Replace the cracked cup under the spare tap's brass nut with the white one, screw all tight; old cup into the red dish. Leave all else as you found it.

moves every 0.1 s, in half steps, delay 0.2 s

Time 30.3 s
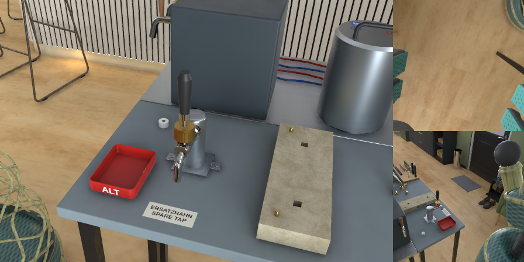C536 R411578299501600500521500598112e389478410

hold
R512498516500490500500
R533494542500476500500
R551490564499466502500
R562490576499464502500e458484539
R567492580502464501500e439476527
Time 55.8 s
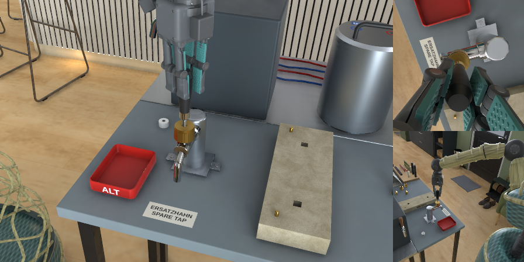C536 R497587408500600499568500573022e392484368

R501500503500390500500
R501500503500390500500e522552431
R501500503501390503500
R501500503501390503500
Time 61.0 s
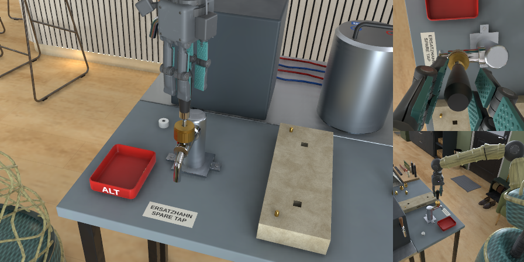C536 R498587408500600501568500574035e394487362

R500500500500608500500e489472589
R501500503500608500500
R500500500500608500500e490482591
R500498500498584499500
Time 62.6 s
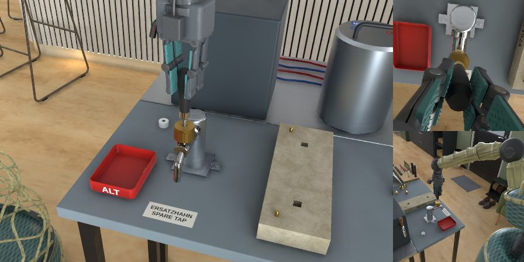C536 R498586408500600500589500454022e389477396

R500500500500432500500e507510433
R500500500500402500500
R500500500502392501500
R501500503501392503500e514530402
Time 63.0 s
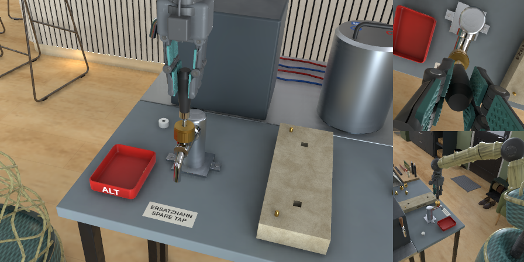C536 R498586408500600499599500486022e389478390

R501500503501392503500
R499500502502392501500e518538409
R499500502500392500500
R499500502500392500500e519544420
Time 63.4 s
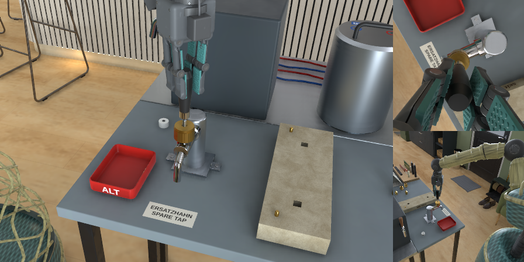C536 R498586408500600500579500562022e392484370

R499500502501392503500
R501500503501392503500e522550429
R501500503500392500500
R501500503500392500500e521550441
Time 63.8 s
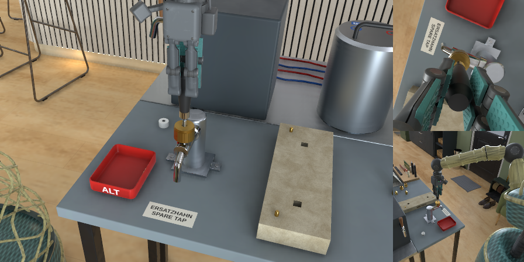C536 R497586408500600500510500600022e396492353

R499500502502392501500
R499500502501392503500e520550450
R499500502499392502500
R501500503500392500500e519550460
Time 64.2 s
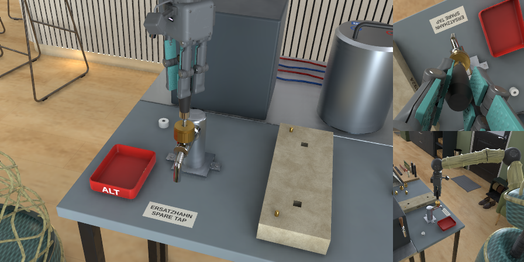C536 R497586408500600500427500569022e401505339

R501500503500392500500
R501500503499392502500e519548466
R499500502499392502500
R499500502499392502500e519544473
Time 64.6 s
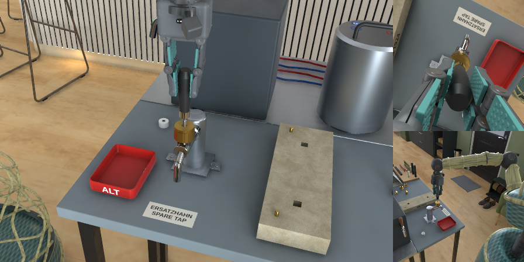C536 R497586408500600500400500505022e404513333

R499500502499390502500
R501500503499390502500e517544478
R501500503499392502500
R501498503499392502500e517540485
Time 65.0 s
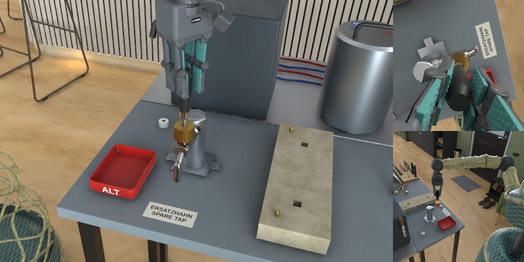C536 R497586408501600500428500430022e408522327

R499498502499392502500
R499496502499392502500e516536488
R499494502497392501500
R501494503497416501500e513526493
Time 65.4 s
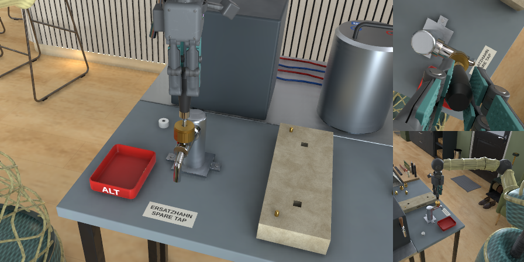C536 R497586408500600500500500400022e411530323

R499496502500458500500
hold
hold
hold
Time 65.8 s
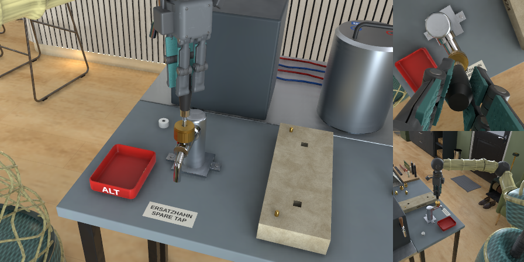C536 R497586408500600500547500412022e413536321

R501500503
hold
R501500504
hold
hold
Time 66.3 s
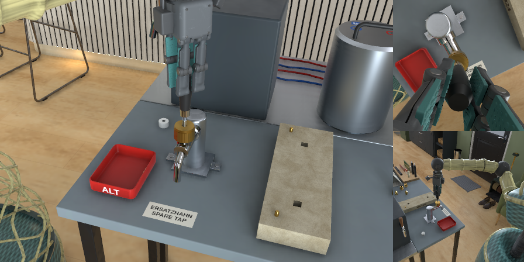C536 R497586408500600500547500412022e413536321

R499498502500500500500
hold
R501496503500508500500
R501480503502544501500
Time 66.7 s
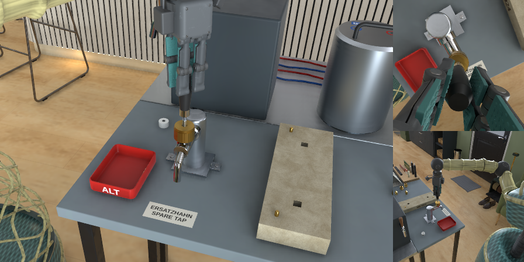C536 R497586408500600500547500412022e414536322

R504464501503584499500e487462515
R518468497501604498500e491460522
R536494492500606500500e501466530
R553528492500606500500e515482532
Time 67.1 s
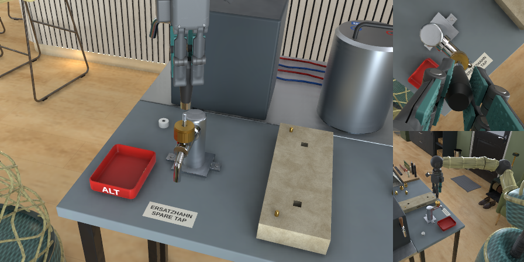C536 R498581408500600500507500400022e412531323

R560554490501606498500e522494530
R556570490501606498500e524500529
R547576490501606498500e523502526
R542582494501606498500e523502526
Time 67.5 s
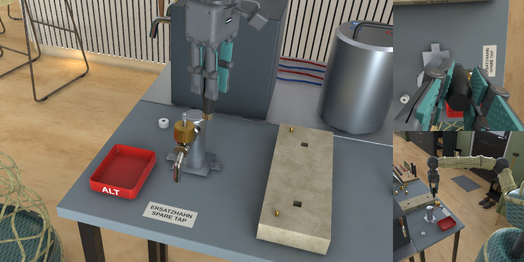C536 R510588406499600500434500425022e415527330

R535584494501606498500e523504526
R529588495501608498500e523504526
R525590495501608498500e523504528
R517588499500606500500e522500530
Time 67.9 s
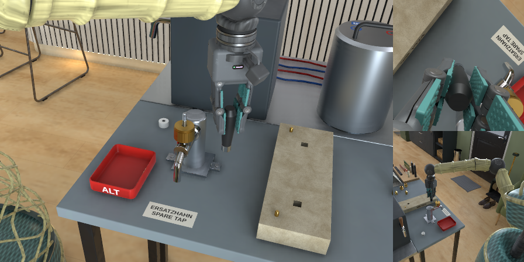C536 R518606405500600500400500495022e420528336

R511582499500606500500e518498529
R504564499501606498500e512490529
R500546500501600498500e505484529
R497526501500562500500
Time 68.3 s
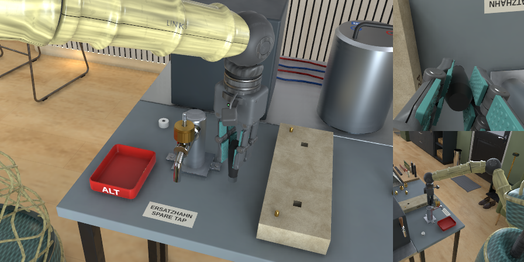C536 R522625404499600500427500569022e425528343

R500516500500522500500
hold
hold
hold
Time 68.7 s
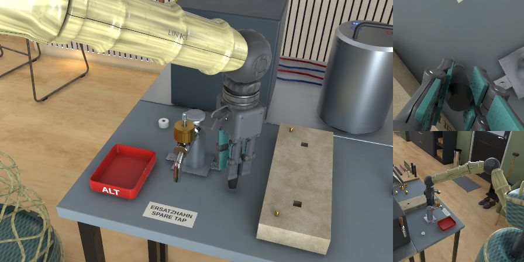C536 R522630404500600500458500591022e426526347

R499502502500500500529
hold
hold
hold
R500494500500506500504
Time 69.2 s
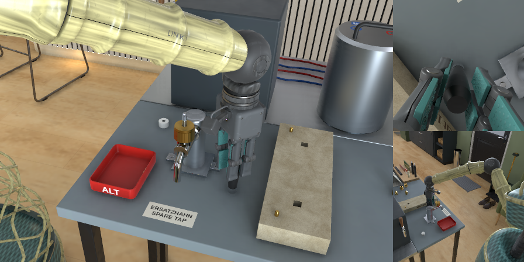C536 R522631404500600500458500591036e426526347

R500476500500542500500
R500456500500580500500e483452533
R497434501500598500500e477440539
R496424501500602500500e472436543
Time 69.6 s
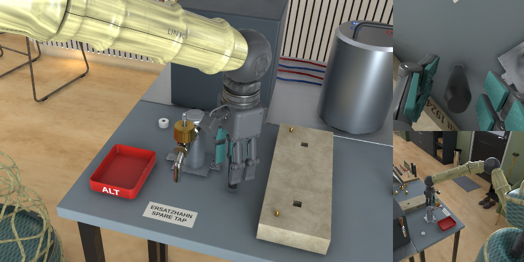C536 R522629404500600501470499595056e425524348

R491420501500602500500e466432548
R484420503500600500500e461432551
R475422505500600500500e456430553
R467428506500602500500e451430556
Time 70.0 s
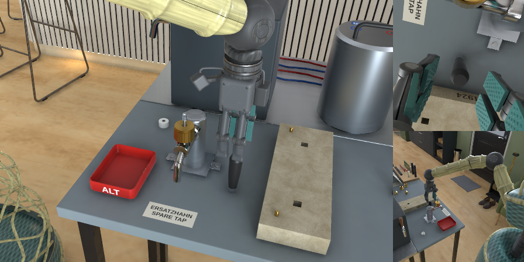C536 R521614404500600500543500590056e419510357

R458434508500602500500e443430560
R450440512500600500500e440432565
R441452513500600500500e437434568
R438466512502602501500
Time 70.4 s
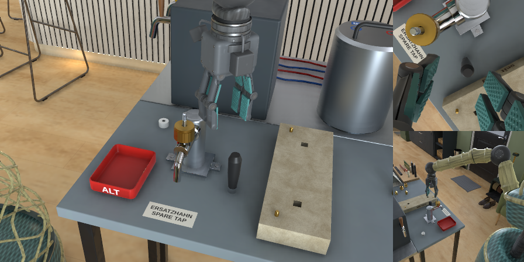C536 R514598405500600500593500536056e408495369

R442496511501602503500
R455524509499600502500e470468587
R475552505499600502500e496488587
R489568501500600500500e516504589
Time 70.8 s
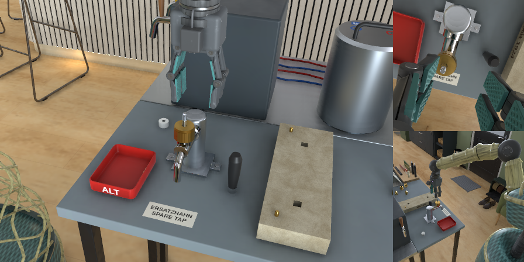C536 R502591408500600501592500461056e395482385

R496570501500600500500e524512591
R497558501500594500500e523516585
R500540500500560500500e519514554
R500528500e513510519
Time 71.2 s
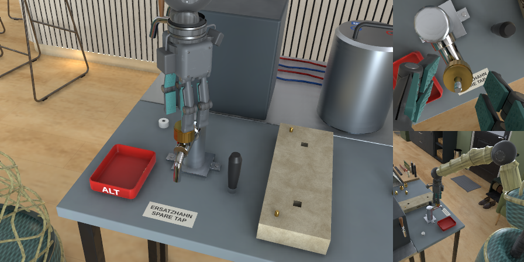C536 R498604408500600501541501409056e396481404

Re508504502
hold
R499498502
hold
